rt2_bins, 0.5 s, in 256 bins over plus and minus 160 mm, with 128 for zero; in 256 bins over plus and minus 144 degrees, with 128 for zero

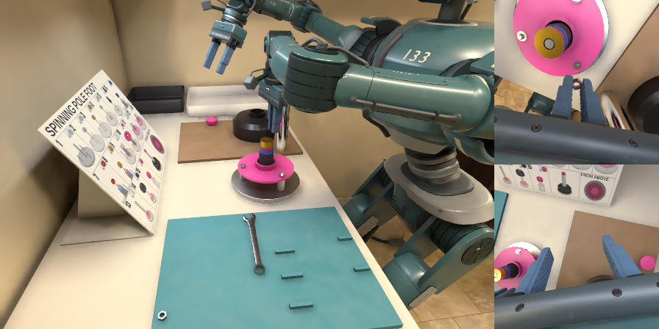R 474 -303 273, 46 21 -86, 43 -90 1, 66. L 328 -147 145, 1 1 -100, 26 -97 0, 12. Base. Camera 517 580 477, -14 -85 -52, -99 16 0

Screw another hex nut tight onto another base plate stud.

0 128 128 128 128 128 128 102 126 125 100 128 128 129 255 128 128 128
